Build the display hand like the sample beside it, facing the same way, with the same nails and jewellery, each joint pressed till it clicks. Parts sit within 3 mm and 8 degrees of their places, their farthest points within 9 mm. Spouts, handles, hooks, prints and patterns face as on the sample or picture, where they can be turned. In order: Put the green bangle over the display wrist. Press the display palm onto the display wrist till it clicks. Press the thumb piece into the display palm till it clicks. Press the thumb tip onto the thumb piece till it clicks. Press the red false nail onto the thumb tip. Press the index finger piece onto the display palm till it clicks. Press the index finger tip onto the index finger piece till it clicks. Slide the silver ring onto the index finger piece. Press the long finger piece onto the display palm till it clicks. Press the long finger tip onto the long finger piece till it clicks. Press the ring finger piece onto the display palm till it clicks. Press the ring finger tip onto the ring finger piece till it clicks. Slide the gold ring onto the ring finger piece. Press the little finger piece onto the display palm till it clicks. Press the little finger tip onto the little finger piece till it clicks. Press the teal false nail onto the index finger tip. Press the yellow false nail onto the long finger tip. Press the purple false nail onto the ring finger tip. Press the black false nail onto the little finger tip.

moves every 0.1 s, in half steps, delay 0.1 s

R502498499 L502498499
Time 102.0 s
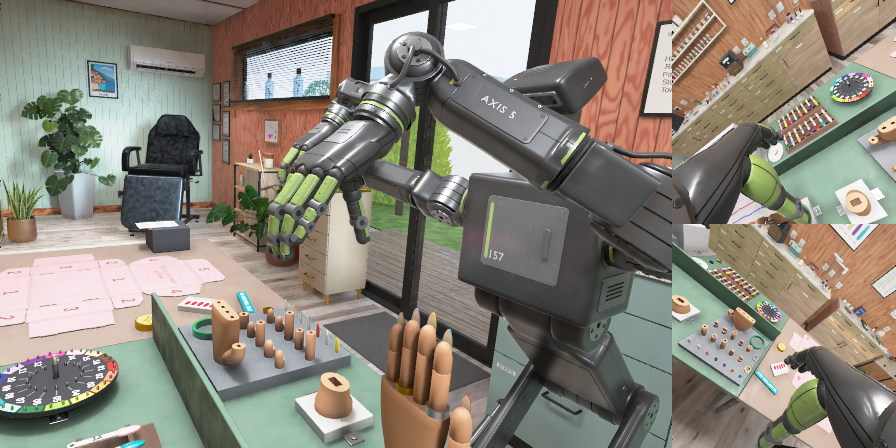C512 R488528484501600499418500442096t515488623i521606624m504606625r487607622l472604602e515524562 L497528371500600499582500557096t515512623i521394624m504394625r487393622l472396602e580515358

R502494499 L502494499
R504482501e500486500 L504482499e500484500
R504466501e501468502 L504466501e500468500
R504452499e502456501 L504452501e500456500
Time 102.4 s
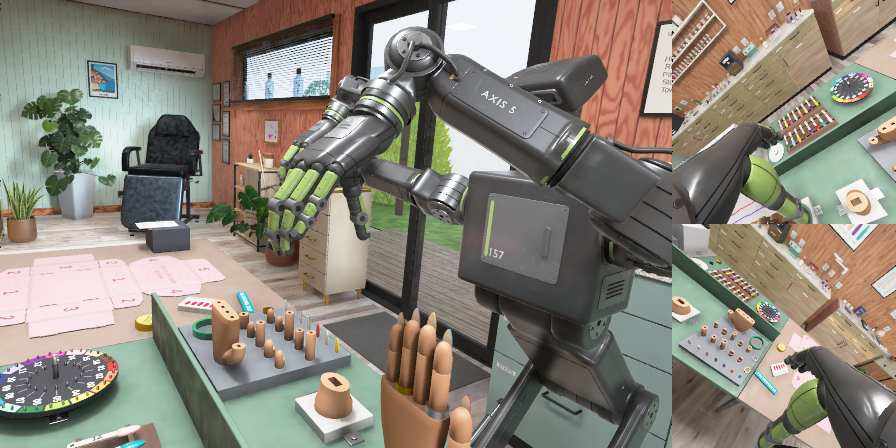C512 R488526484501600499418500442096t515488623i521606624m504606625r487607622l472604602e515523561 L497526371500600499582500557096t515512623i521394624m504394625r487393622l472396602e580514358

R502444499e497452497 L502446499e497452503
R502446499e499454498 L502446499e497452503
R502450499e500454500 L502450501e499454502
R504454499e500458500 L504454501e499456502
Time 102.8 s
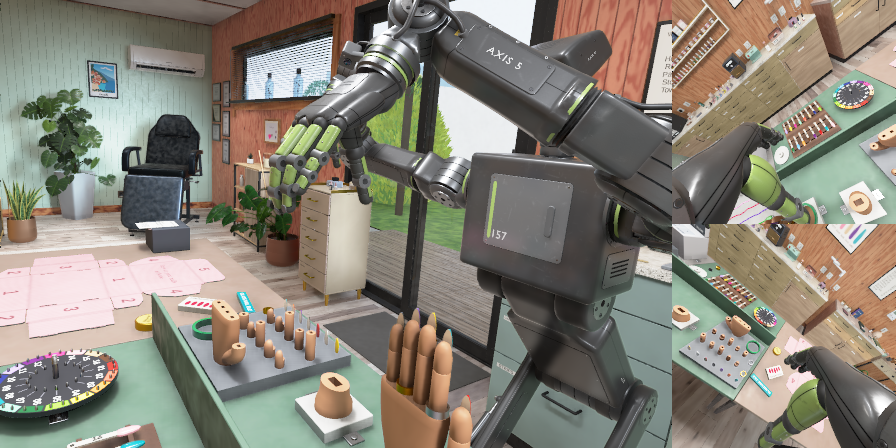C512 R488515484501600499418500442096t515488623i521606624m504606625r487607622l472604602e515512561 L496515371500600499582500557096t515512623i521394624m504394625r487393622l472396602e580503359

R504456499e500460500 L504456499e500458500
R504458501e501460502 L504458499e500460500
R502458501e501460502 L502460499e500460500
R504458499e500460500 L502458499e500460500
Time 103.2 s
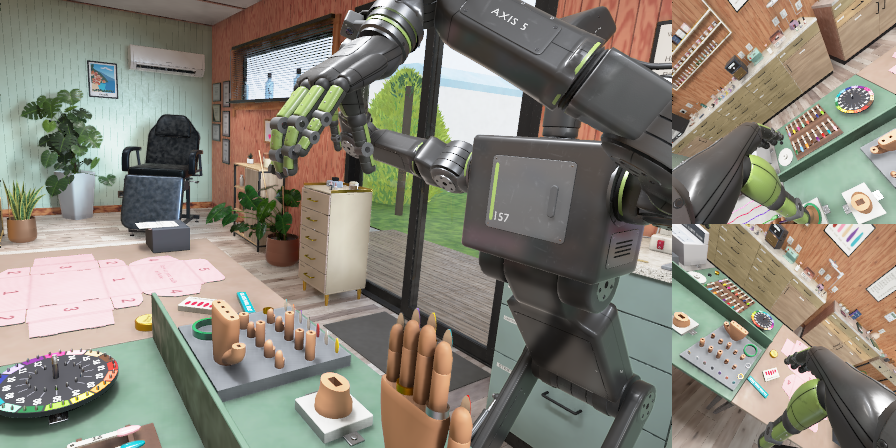C512 R488506484501600499418500442096t515488623i521606624m504606625r487607622l472604602e515503561 L497506371500600499582500557096t515512623i521394624m504394625r487393622l472396602e580494359

R504464499e501462502 L504464499e501462498
R504478499e503474505 L504478499e501476496
hold
hold
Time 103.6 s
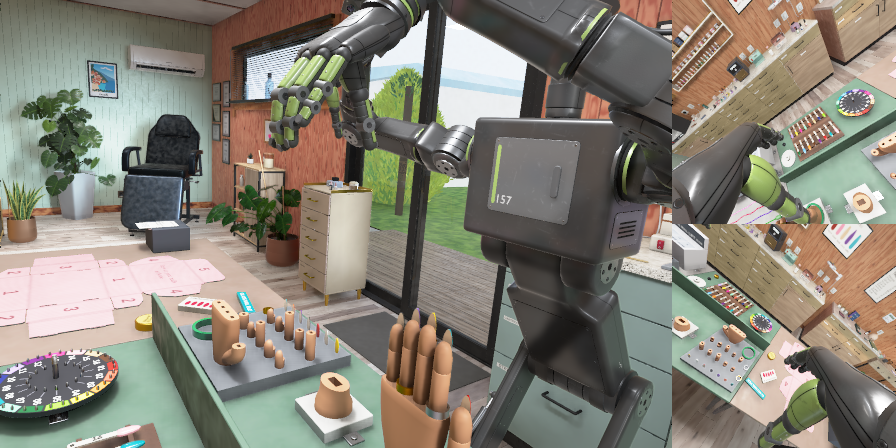C512 R488500484501600499418500442096t515488623i521606624m504606625r487607622l472604602e515495562 L497500371500600499582500557096t515512623i521394624m504394625r487393622l472396602e580487358

R502496501
hold
hold
hold
Ri501500500r500494501l500499500
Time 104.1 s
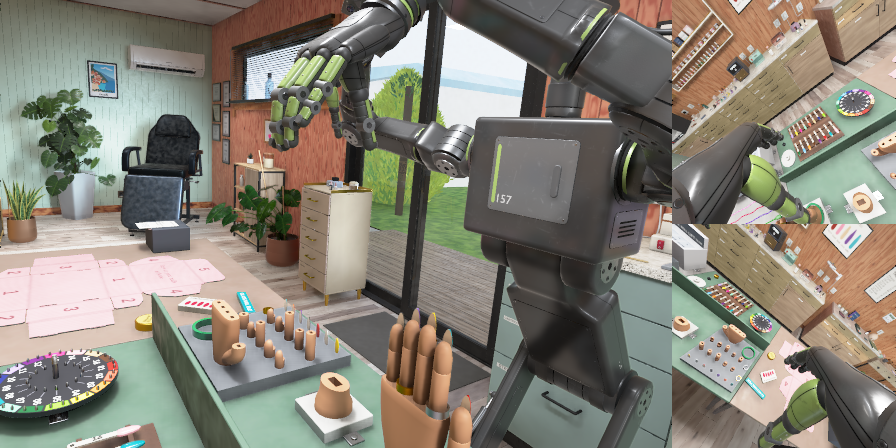C512 R488500484501600499418500442096t515488623i521606624m504606625r487607622l472604602e515495562 L497500371500600499582500557096t515512623i521394624m504394625r487393622l472396602e580487358

Ri502500500m501500500r500467498l502482507
Rm502500500r502439474l505451500
Rm502500500r502446453l507438474
Ri501500500r504472453l505458452
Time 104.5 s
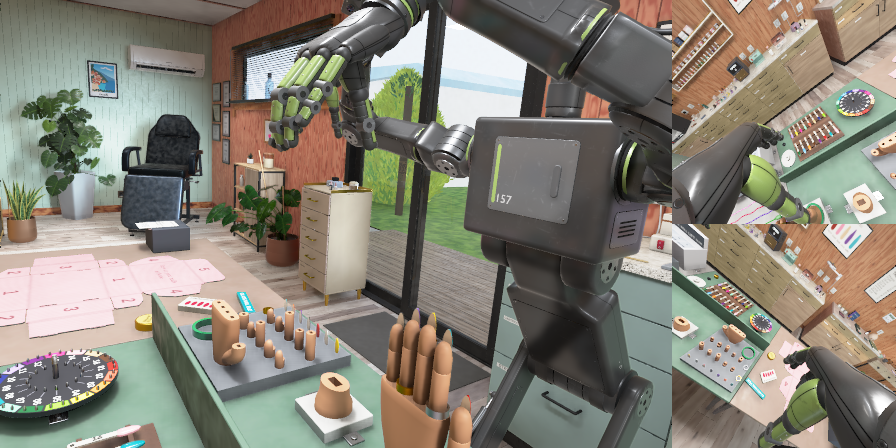C512 R488500484501600499418500442096t515488623i523606624m506606625r489546596l476552601e515495562 L496500371500600499582500557096t515512623i521394624m504394625r487393622l472396602e580487358

Rl503486463
Rl500502483
Rr500499496l500501496
R504498499r500500498l500501497
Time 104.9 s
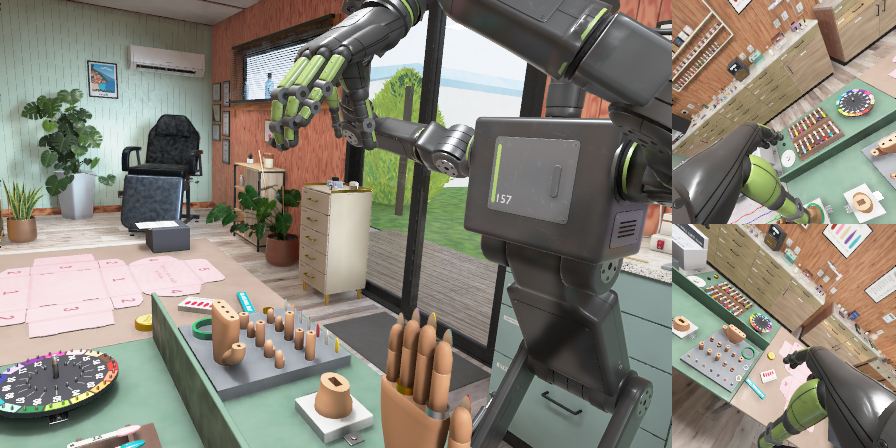C512 R488500484501600499418500442096t515488623i524605624m506606625r490540569l478539562e515495562 L496500371500600499582500557096t515512623i521394624m504394625r487393622l472396602e580487358

R505498497498500499500r500501497l501500498
R506500493495502497500r500500498
R507500487491504494500r500500498
R511502480488506491500r500500499
R515502475485508488500
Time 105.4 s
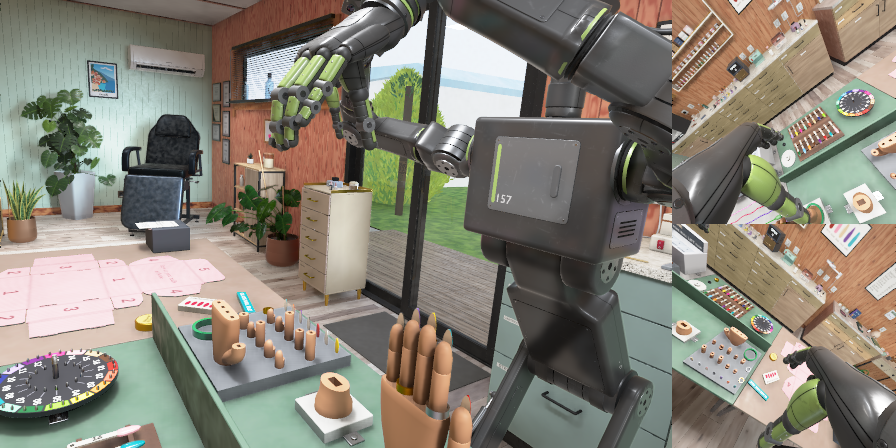C512 R488501483503600496417500444096t515488623i524605624m506606625r490540566l479539560e515496562 L496500371500600499582500557096t515512623i521394624m504394625r487393622l472396602e580487358

R516502471479510484500
R517502467477512479500
R522504464474514474500
R523502461472516472500
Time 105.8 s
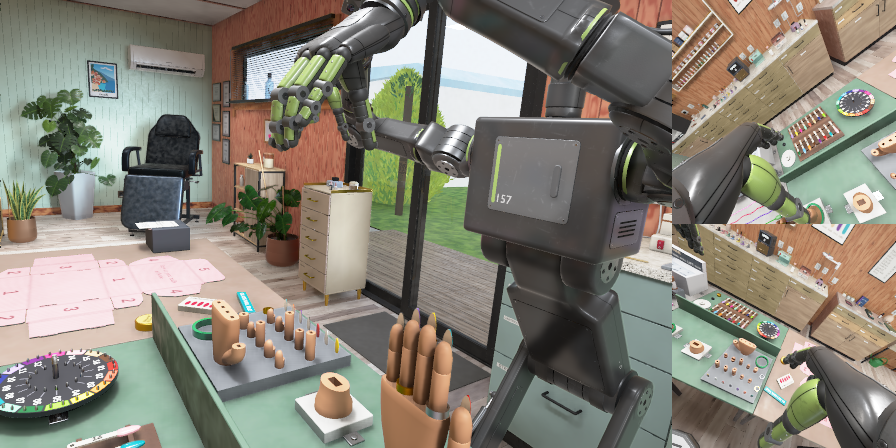C512 R491502476515597481414503450096t515488623i524605624m506606625r490540566l479539560e515496562 L496500371500600499582500557096t515512623i521394624m504394625r487393622l472396602e580487358

R526500457469520467500
R529496454467522460500
R529494454466524456500
R529490454465526451500
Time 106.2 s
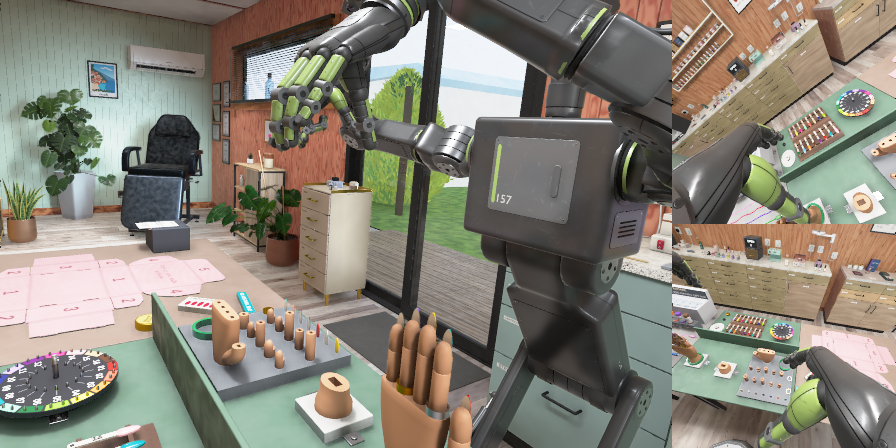C512 R497502466533584457410516460096t515488623i524605624m506606625r490540566l479539560e515498562 L496500371500600499582500557096t515512623i521394624m504394625r487393622l472396602e580487358

R529486454465528445500
R526482455464528439500
R523480459465530431500
R518476461466532425500
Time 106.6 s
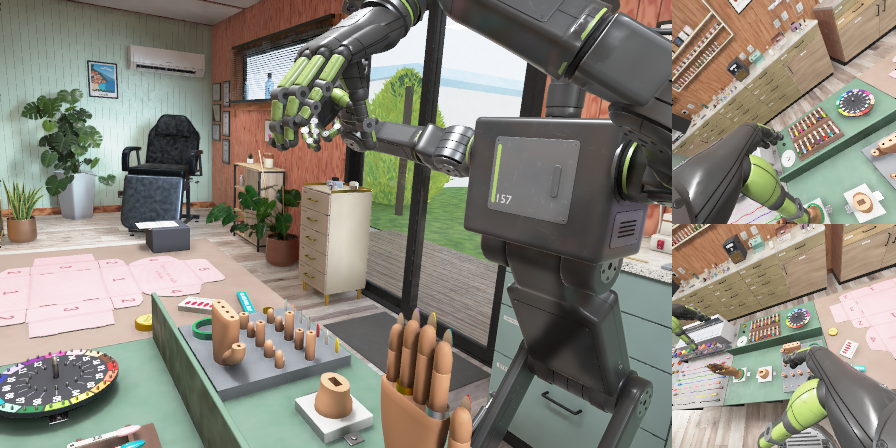C512 R503498455550552431415544471096t515488623i524605624m506606625r490540566l479539560e516499563 L497500371500600499582500557096t515512623i521394624m504394625r487393622l472396602e580487358

R516474463469534421500
R511472466471534416500
R503472472472532410500
R496472476474532404500
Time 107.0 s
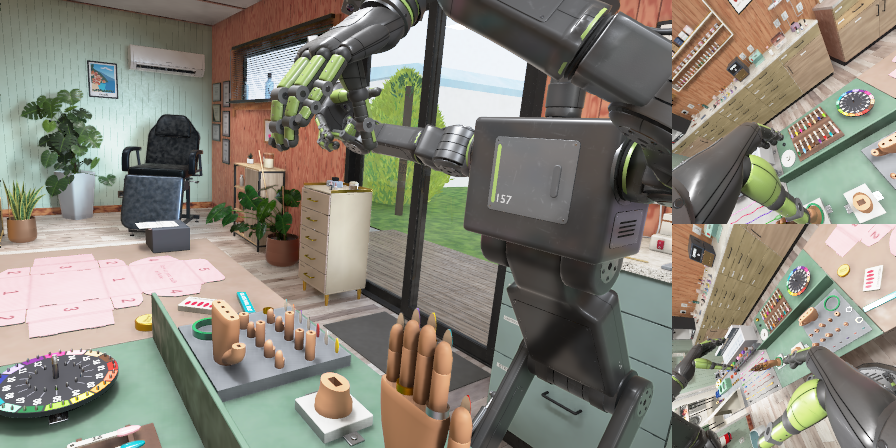C512 R506491447547503412445580474096t515488623i524605624m506606625r490540566l479539560e516501563 L496500371500600499582500557096t515512623i521394624m504394625r487393622l472396602e580487358

R489474479475532400500
R484476483474530394500
R477476486472526387500
R470474490470524380500e498512501
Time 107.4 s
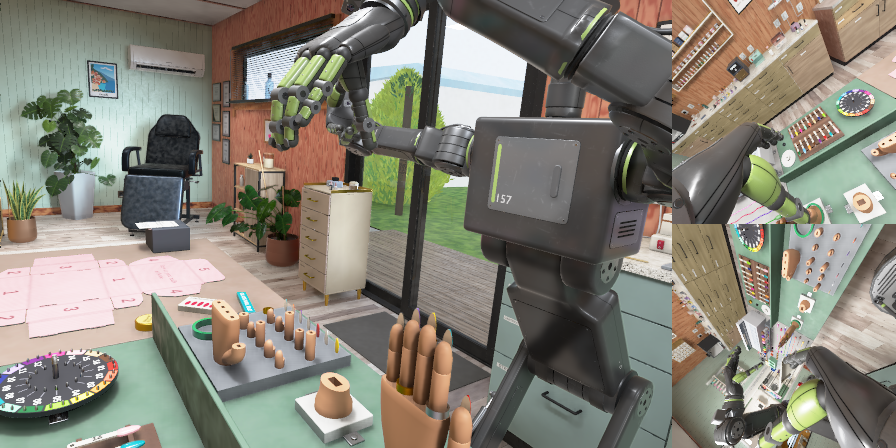C512 R501484442510462408506593463096t515488623i524605624m506606625r490540566l479539560e517503564 L496500371500600499582500557096t515512623i521394624m504394625r487393622l472396602e580487358

R458474493465524373500e498512501
R445476496461524366500e497510497
R434482501458524369500e493504496
R426494505459526382500e492508492 Le498500499
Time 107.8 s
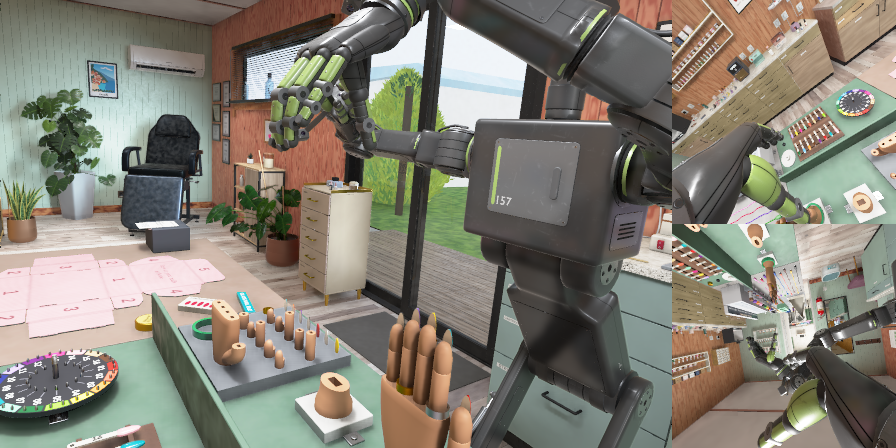C512 R489479441453458422566541437096t515488623i524605624m506606625r490540566l479539560e517505564 L496500371500600499582500557096t515512623i521394624m504394625r487393622l472396602e580487359

R423508509464528393500e487506493
R427526510470528401500e488506491
R435538512475528408500e486506490
R444556514481528414500e488508491
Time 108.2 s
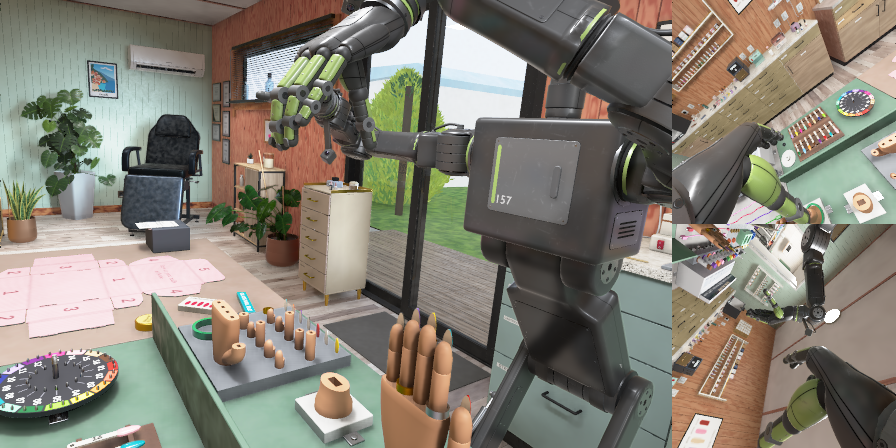C512 R471484444418496443555468423096t515488623i524605624m506606625r490540566l479539560e515506563 L496500371500600499582500557096t515512623i521394624m504394625r487393622l472396602e580487358

R455568515487530418500e489510489 Le498498501
R467578516491528423500e491510487
R479586517495526426500e492508490
R492586516499526432500e490510489
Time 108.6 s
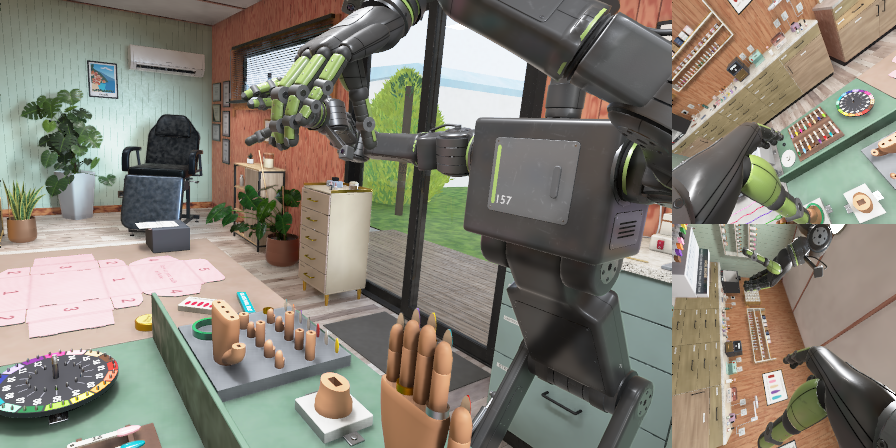C512 R460501448420543459508439421096t515488623i524605624m506606625r490540566l479539560e513508560 L496500371500600499582500557096t515512623i521394624m504394625r487393622l472396602e580487358

R504584516503524435500e490510489
R514580516504520439500e492512490
R521574516506518446500e493508494
R527566515509516451500e493506494
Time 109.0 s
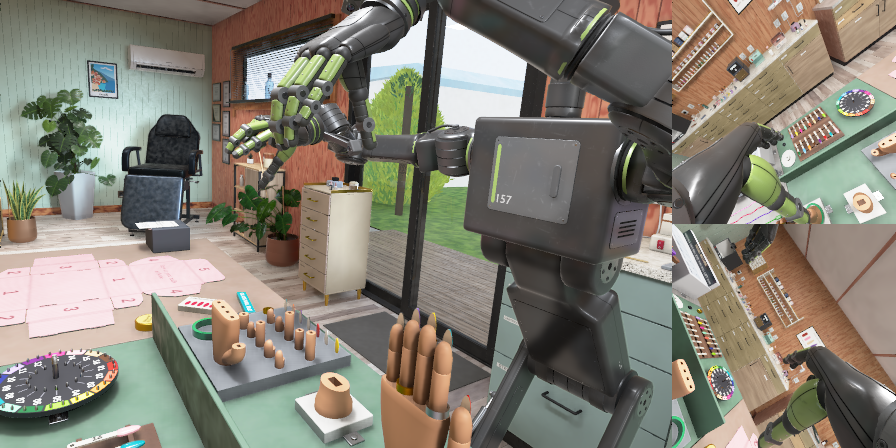C512 R461521452444578471464446423096t515488623i524605624m506606625r490540566l479539560e511510559 L496500371500600499582500557096t515512623i521394624m504394625r487393622l472396602e580487358

R529556514509514457500e493504494
R531550515508512461500e497508497
R530540512507510467500
R528532510507506473500
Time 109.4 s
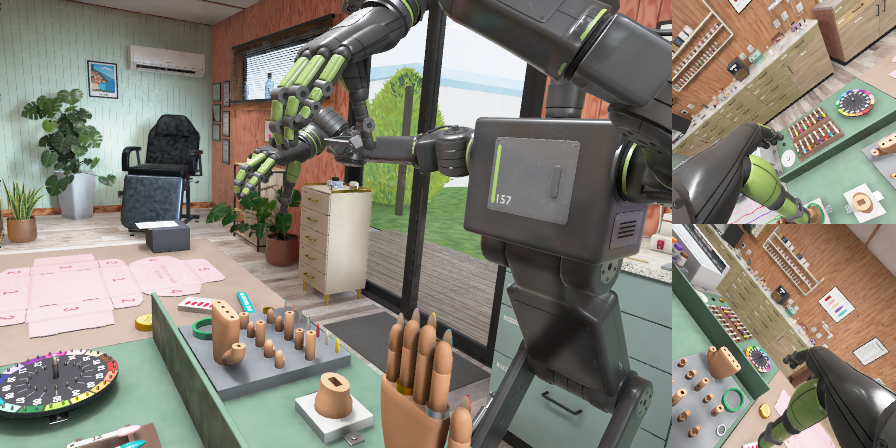C512 R468535456471594481442467426096t515488623i524605624m506606625r490540566l479539560e511511558 L496500371500600499582500557096t515512623i521394624m504394625r487393622l472396602e580487358

R523524508508504479500
R519516507506504485500
R514508504503502490500
R508502500
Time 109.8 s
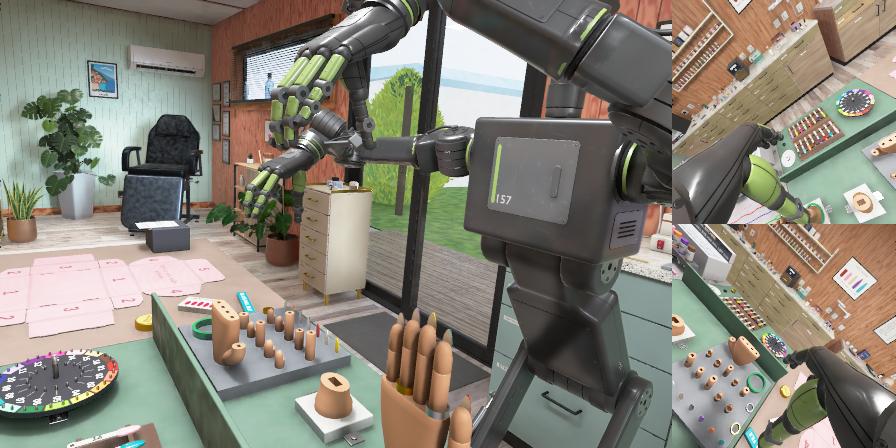C512 R473541458486598487434481427096t515488623i524605624m506606625r490540566l479539560e510512557 L496500371500600499582500557096t515512623i521394624m504394625r487393622l472396602e580487358

hold
R502498499500500500500
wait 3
R504496501
R506494500
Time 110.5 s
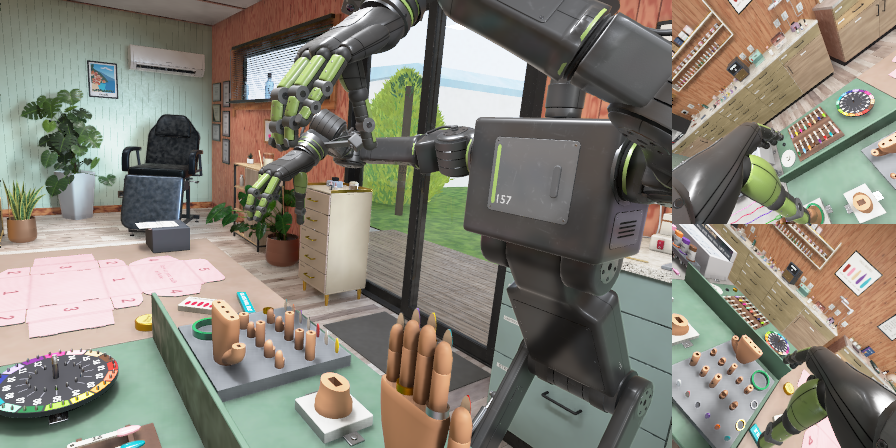C512 R473542458488598487434483427096t515488623i524605624m506606625r490540566l479539560e510512557 L496500371500600499582500557096t515512623i521394624m504394625r487393622l472396602e580487358

hold
hold
hold
R502506499t500511501i500492501m500488500 L513502499499502502500t500489501i500511501m500512500r500512500l500509504
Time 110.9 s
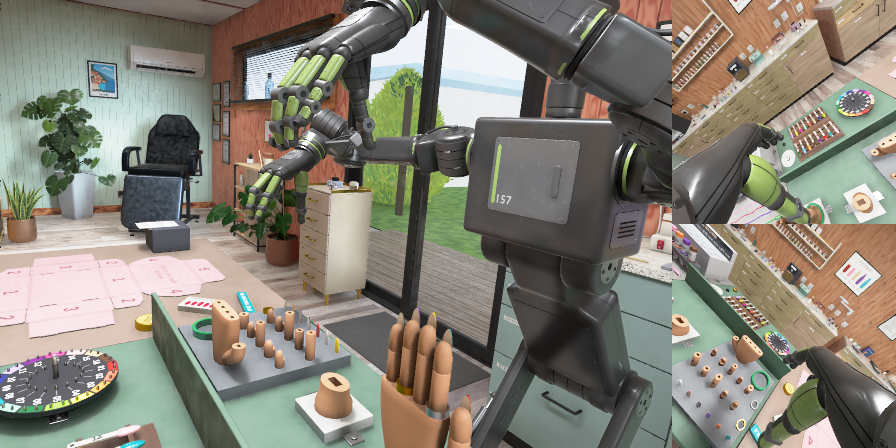C512 R474542458488598487434482427096t515488623i524605624m506606625r490540566l479539560e510512557 L496500371500600499582500557096t515512623i521394624m504394625r487393622l472396602e580487358

R502520499 L527506499497504505500
R502542499t500507501i500493501m500495500 L549516496496508509500t500487501i500513500m500512500r500511500
R501562498502502501500t500503500i500495500m500497500 L566524493495510511500t500488500i500511500m500512500r500512500l501508503
R499576496t500506501m500497500l500500499 L579528492493512513500t500488500i500512500m500512500r500512500l501519503
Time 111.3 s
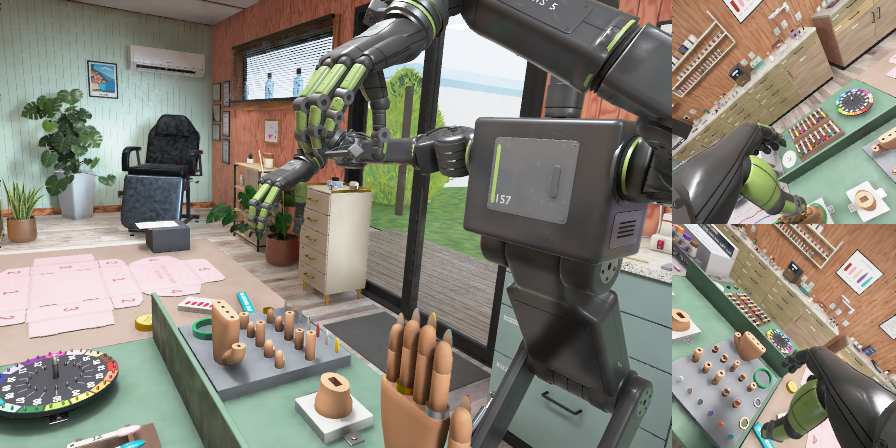C512 R474549458488598487434483427084t515498624i524597626m506596625r490540566l479539560e510513557 L503503371495600497584506554076t515499625i521409625m504407625r488407622l472405606e585490353

R495582495500500500500t500502500m500497500 L585530493493514513500t500489500i500512500m500512500r500512500l500519502
R495570497t500507500i500498500m500497500 L585530493493514513500t500489500i500512500m500512500r500512500l500514500e587536453
R495554497t500498500i500501500m501500500 L585532493494514515500t500490500i500512500m500512500r500512500l500512500e596532459
R499534498i500501500m500501500 L586532494494514515500t500491500i500512500m500512500r500512500l500513500e602534465
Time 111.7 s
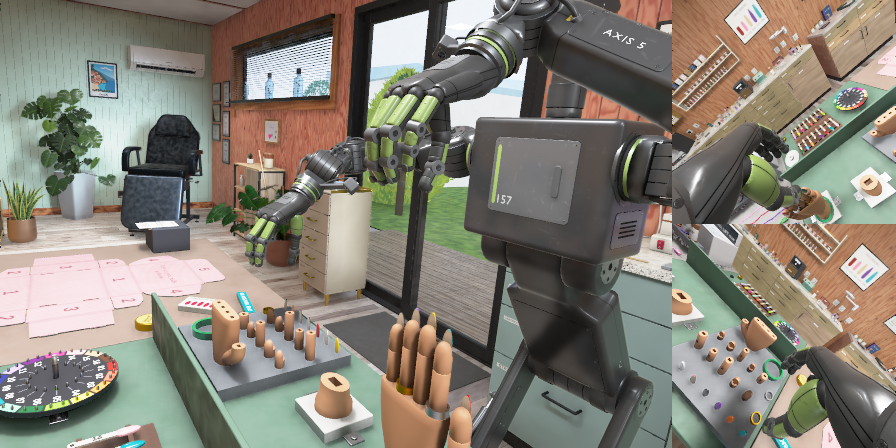C512 R472565457488599487433483428074t515504625i524593625m506593625r490540566l479539559e510517557 L520509369484598491588518544045t515484625i521425625m504424625r488423622l472426609e602498342

R502520499m500501500 L585532493494514515500t500491500i500512500m500512500r500512500l500511500
L581536492494514515500t500490500i500511500m500512500r500512500l500505500
R502500501 L574542493494512515500t500489500i500506500m500506500r500506500l500503500
L557554494493510517500t500495500i500502500m500501500r500505500
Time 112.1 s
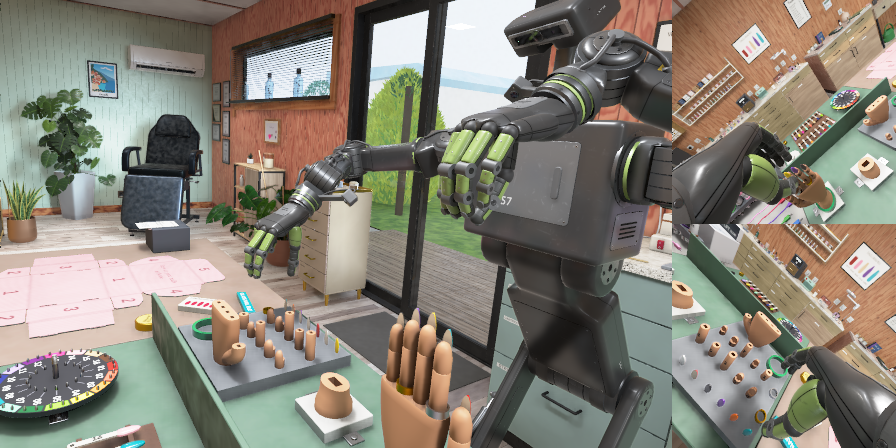C512 R472569457488598487433483428079t515499625i524594625m506593625r490540566l479539559e510519556 L538518367470595488589532533016t515471625i521440626m504440626r488439622l472438609e632508335

L540568496495508517500t501491497i500507498m500504498
L521580497495504517500t500496500i500502500m500502500
L507586498493500519500t500493498i500504499m500502499
L500590500493500519500t501487496i500506498m500503499
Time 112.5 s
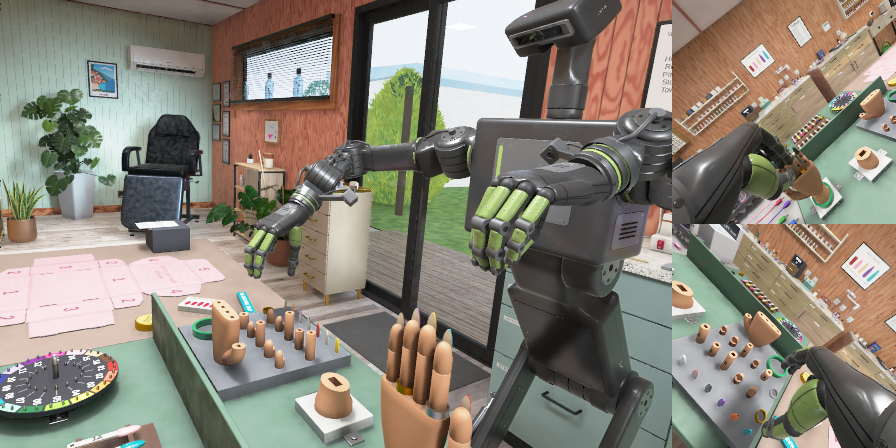C512 R472569457488599487433483428079t515499625i524594625m506593625r490540566l479539559e510519556 L543532366459590486585544529007t516464624i521443625m504442625r488441622l472439609e646514337

L500592500495500519500t499501500i500498500m500500501
L502590499494500521500t499505502m500499501
L502588499492500521500
L501582498491500518500e512542516
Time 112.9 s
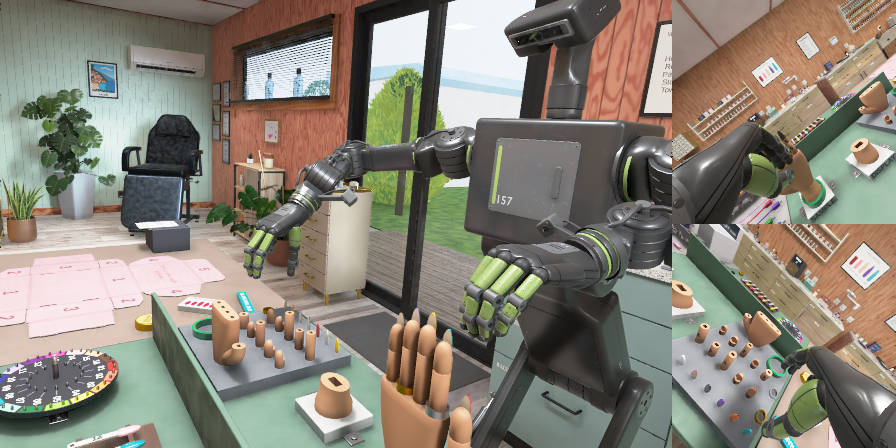C512 R472569457488599487433483428079t515499625i524594625m506593625r490540566l479539559e510519556 L542552366446582483578557526006t515463624i521442625m504442625r488442622l472439609e653524340

L499574498493500517500e505536514
L497552497494500513500e503532511
L498532499496500509500e502524509
L500510500
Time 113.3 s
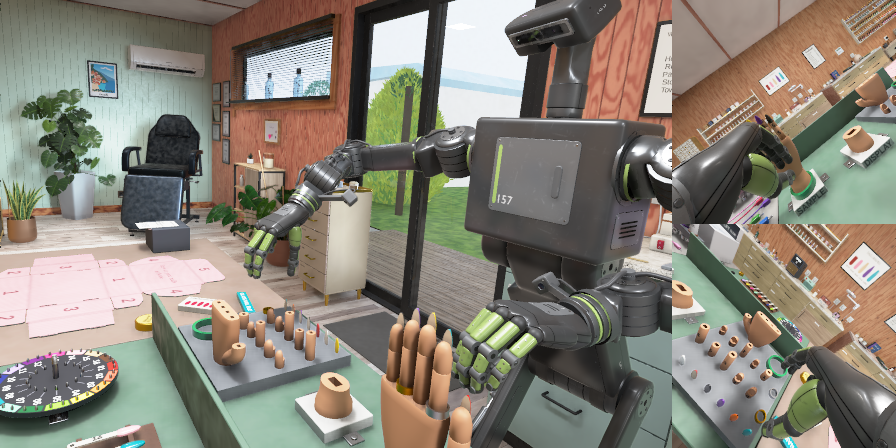C512 R472569457488599487433483428079t515499625i524594625m506593625r490540566l479539559e510519556 L541566365437575479571566524008t515464624i521442625m504442625r488442622l472440609e655532343

L502502501
hold
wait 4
R500498500 L504494501
hold
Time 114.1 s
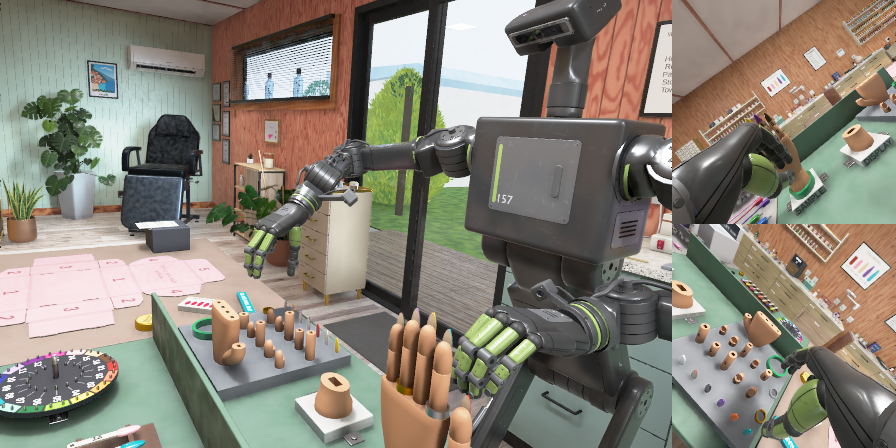C512 R472569457488599487433483428079t515499625i524594625m506593625r490540566l479539559e510518556 L541567365436574479570567523008t515464624i521442625m504442625r488442622l472440609e655533344

hold
hold
R502484501
R498474499
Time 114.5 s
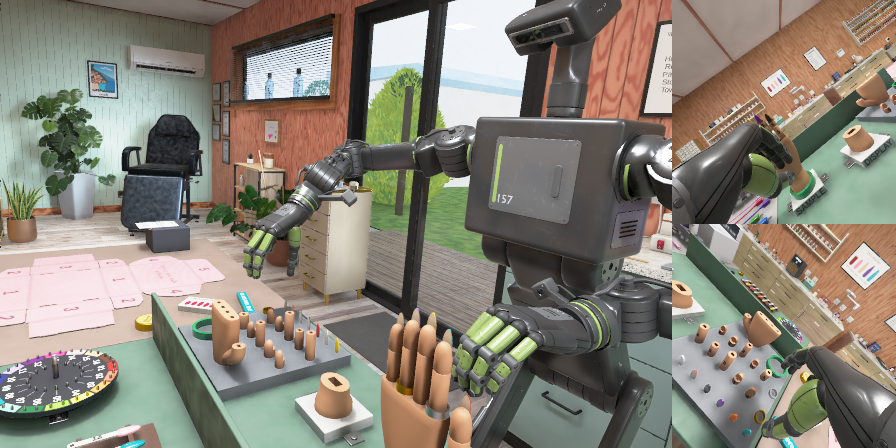C512 R472569457488599487433483428079t515499625i524594625m506593625r490540566l479539559e510518556 L541566365436574479570567523008t515464624i521442625m504442625r488442622l472440609e655533344

R488478491502498499500
R475490477505498497500
R458510464506496493500
R446526455508496492500
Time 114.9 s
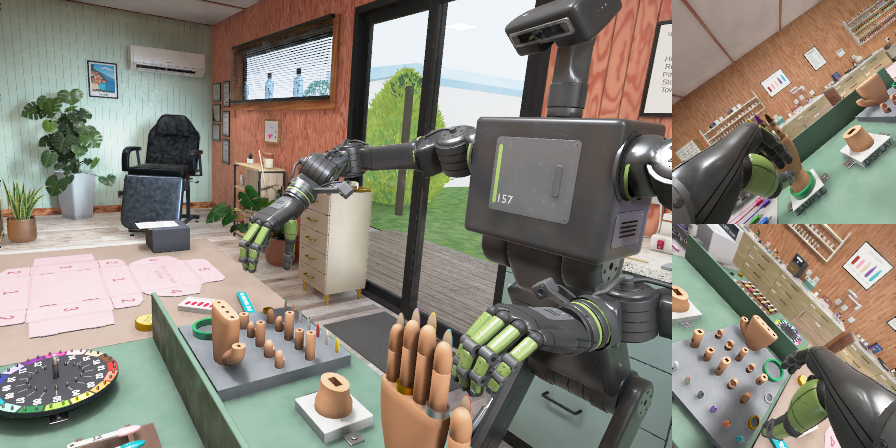C512 R469566455489599489434485427079t515499625i524594625m506593625r490540566l479539559e508519553 L541566365436574479570567523008t515464624i521442625m504442625r488442622l472440609e655533344

R437536448510494492500
R434536443510494494500
R438534446508494494500
R448532455508496494500
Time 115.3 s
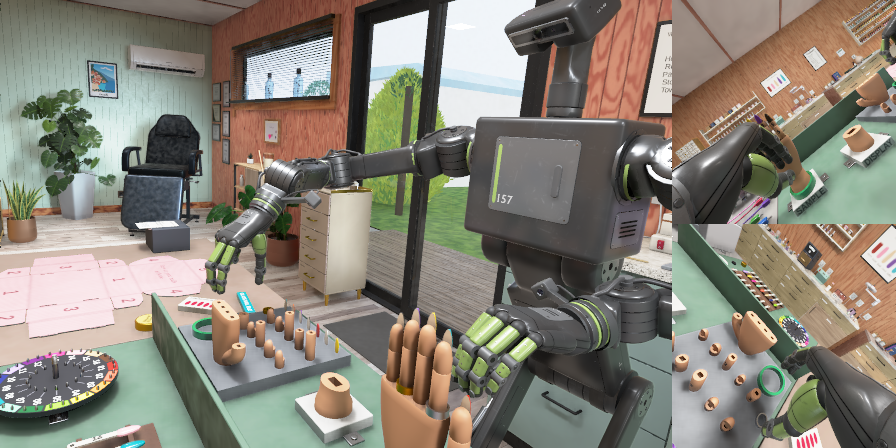C512 R456573444496600496436494423079t515499625i524594625m506593625r490540566l479539559e500526537 L541567365437574479571567523008t515464624i521442625m504442625r488442622l472440609e655533344

R463534469507496498500
R476534481504498499500
R489530493
R498522499 L502498501
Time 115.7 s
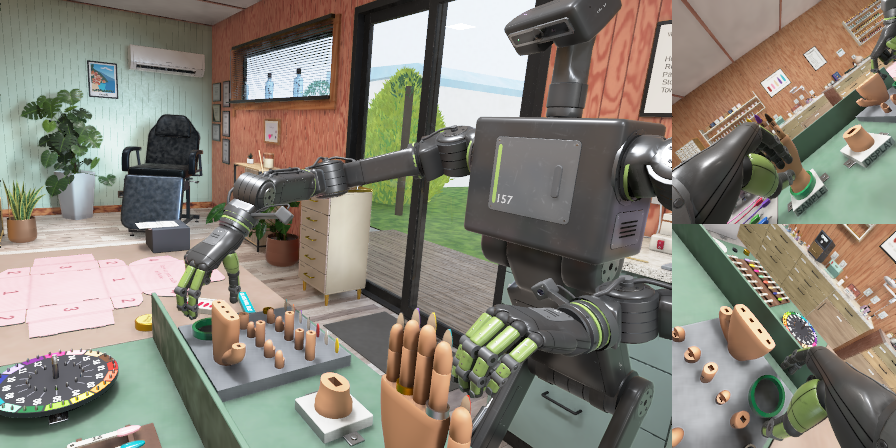C512 R448581436500600501439501421079t515499625i524594625m506593625r490540566l479539559e496530524 L541566365436574479570567523008t515464624i521442625m504442625r488442622l472440609e656533344

R501510502
R502502501
hold
hold
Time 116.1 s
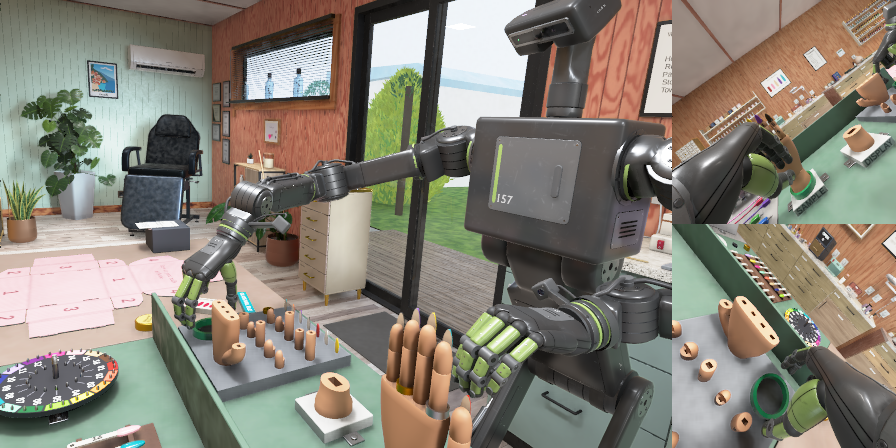C512 R447584436500600501439501421079t515499625i524594625m506593625r490540566l479539559e496531523 L541566365436574479570567523008t515464624i521442625m504442625r488442622l472440609e656533344

hold
R506506502i500499500m500499500
R511514499t500508501i500496501m500495500r500501499l500500499
R511518499t500501500i500499500m500498500r500501500l500499500
R506518500t500509500i500495500m500495499r500500498l500500499
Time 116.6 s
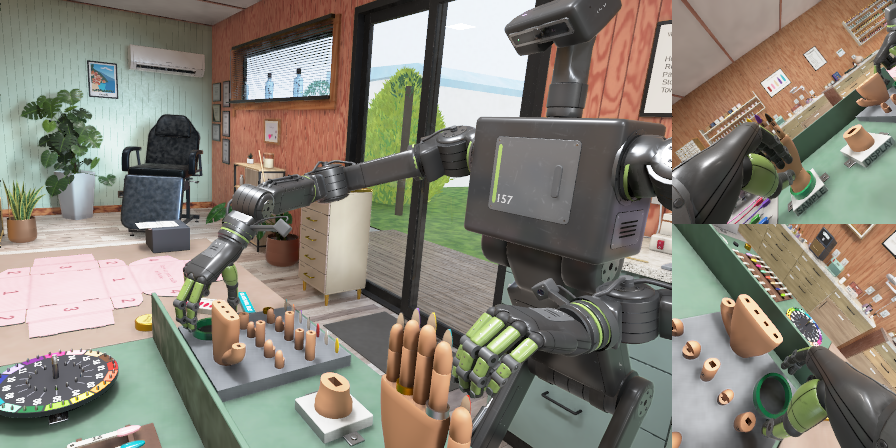C512 R448586436500600501438501421076t515501625i524592626m506592625r490540566l479539559e497532524 L541567365436574479570567523008t515464624i521442625m504442625r488442622l472440609e656533344

R504512501t500498500i500501500m500501500r500500501l500500501
Rt500497499i500502500m500503500
hold
hold
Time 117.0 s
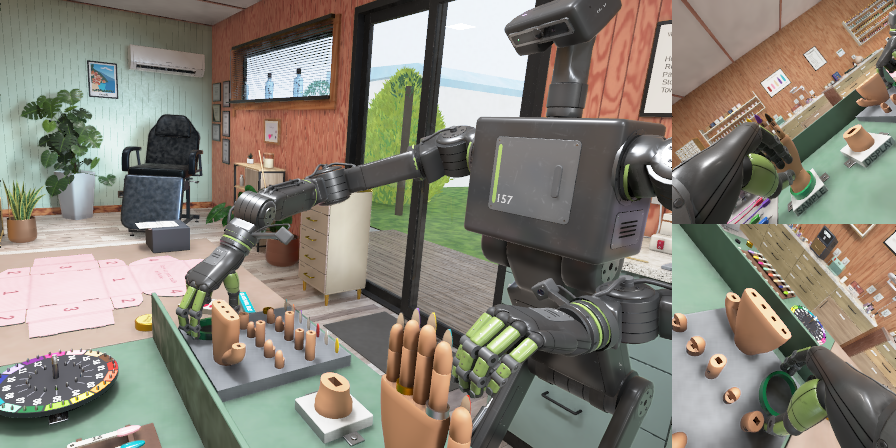C512 R449589436500600501438501421073t515503625i524592626m506591625r490540566l478539559e497533523 L541567365436574479570567523008t515464624i521442625m504442625r488442622l472440609e656533344

hold
hold
Rt500505500i500497500m500495500
hold
Rt500505500i500497500m500495500
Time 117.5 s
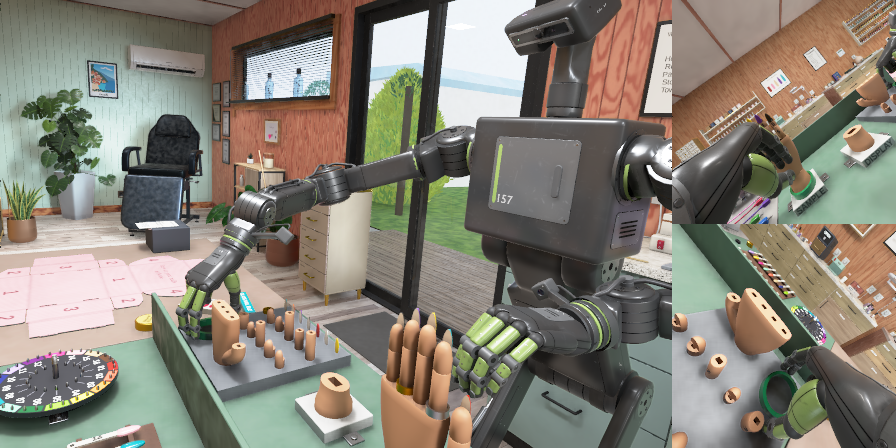C512 R449589436500600501438501421072t515504624i524591626m506590625r490540566l478539560e497533523 L541566365436574479570567523008t515464624i521442625m504442625r488442622l472440609e656533344

Rt500505500i500497500m500495500
Rt500505500i500497500m500495500
Rt500499500i500497500m501500500
Rt500499500i500497500m500501500
Ri500497500
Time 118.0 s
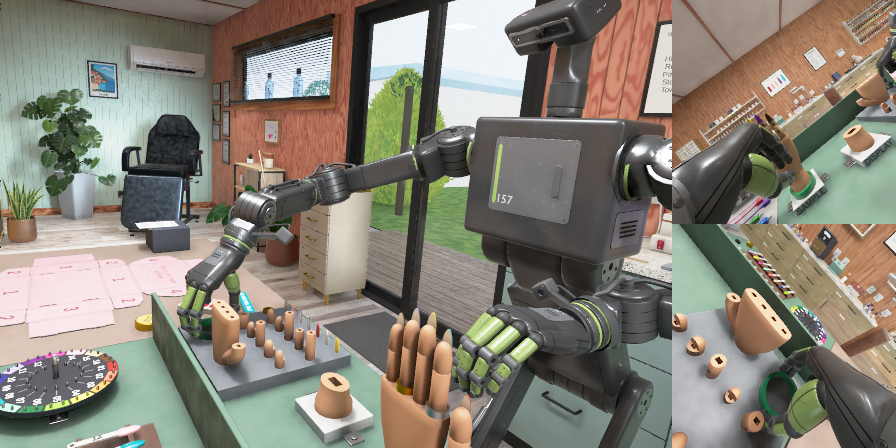C512 R449589436500600501438501421065t515506624i524586626m507587625r490540566l478539560e497533523 L541566365436574479570567523008t515464624i521442625m504442625r488442622l472440609e656533344

Ri500496500
hold
Rt500504500i500500499m500498500
Rt500512500i500498500m500495500r500500498l501500498
Rt501518499i499494500m500492499r500500497
Rt501518499i499491500m500492499r500500497l501500497
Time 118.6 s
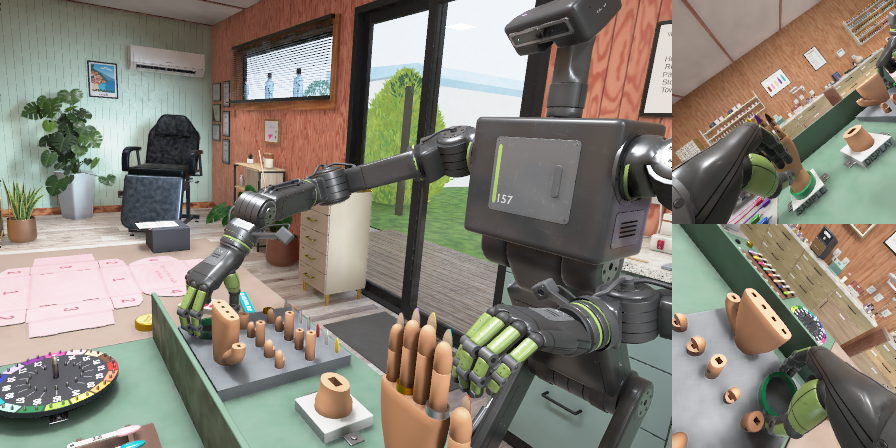C512 R449589436500600501438501421063t515507624i524585625m506586625r490540566l478539559e497533523 L541566365436574479570567523008t515464624i521442625m504442625r488442622l472440609e656533344

R502490501t501518498i499489499m500489498r500500497
R502476501r500500497l501500498
R502452501r500500497l501500498
R504426499m500491499r500500497l500500498e491470504
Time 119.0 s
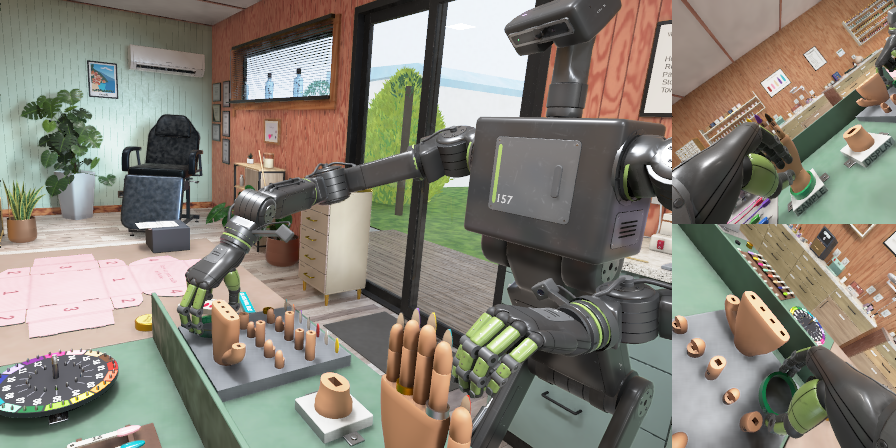C512 R449587435500600501439501421061t515508624i524584625m506585625r490540562l479539556e497532524 L541567365436574479570567523008t515464624i521442625m504442625r488442622l472440609e656533344

R510406492e487460501
R518396486500502500500i499491500r500501497l500500498
R529398477500506500500
R540404465498508499500
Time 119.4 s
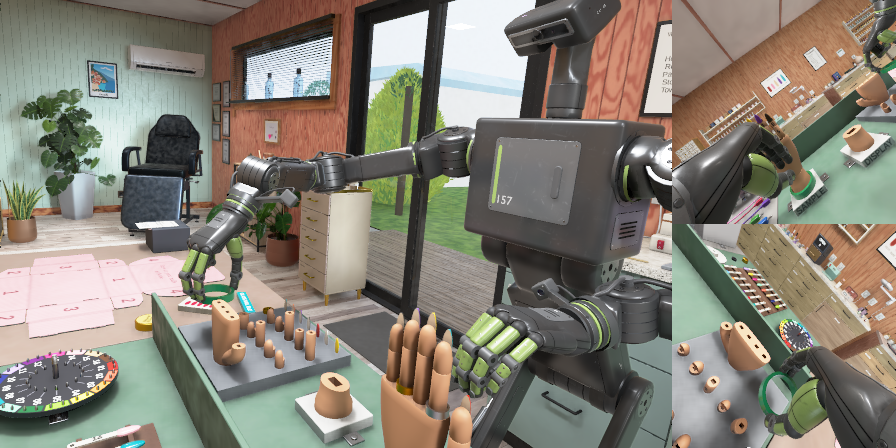C512 R451569434500600501438500421061t515508624i524583625m506585625r490540559l479539554e495525524 L541567365436574479570567523008t515464624i521442625m504442625r488442622l472440609e656533344

R554424452500510500500r500501498l500501499
R565452441501512498500
R573478435501512498500
R576500433500512500500r499501499l500501499e494500436
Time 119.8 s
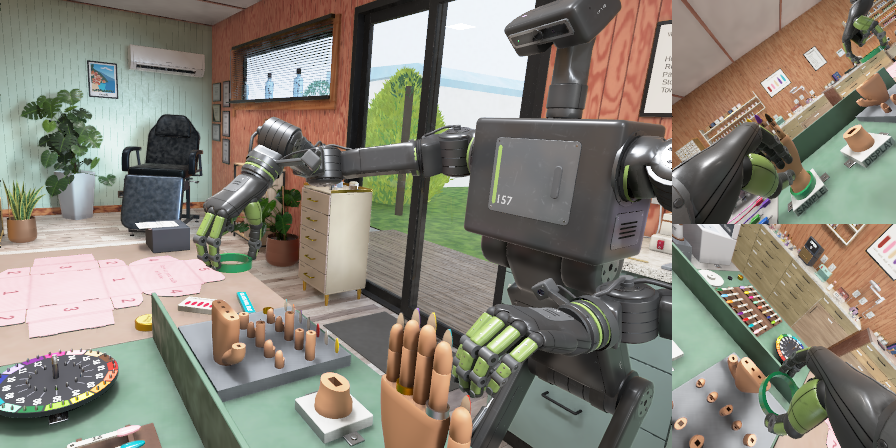C512 R461553424500600500432500426061t515509624i523584626m506585625r490542557l478540552e492521516 L541566365436574479570567523008t515464624i521442625m504442625r488442622l472440609e656533344

R576516433500514500500e498508435
R573528436500514500500e502514428
R572538438501512498500e507520425
R570542438500512500500
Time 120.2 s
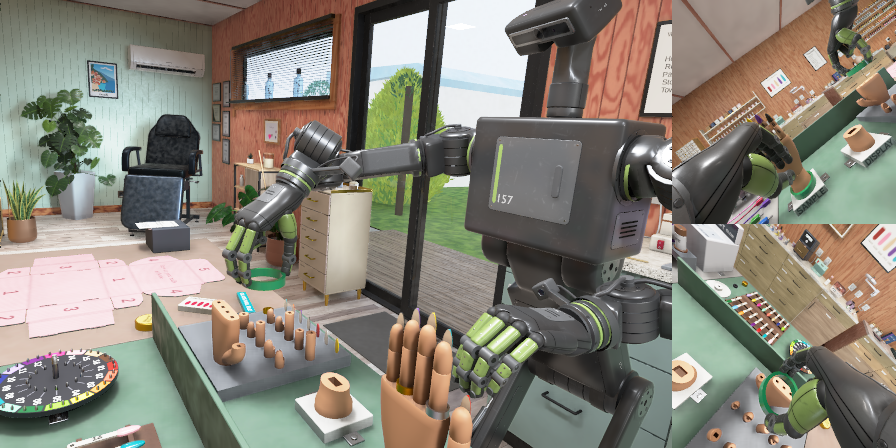C512 R477556410500600501425500434061t515509624i523584626m506585625r490542556l478541551e492522502 L541567365436574479570567523008t515464624i521442625m504442625r488442622l472440609e656533344

R570544438500512500500
R570546438500512500500
R567542443498512499500
R559536449498512499500
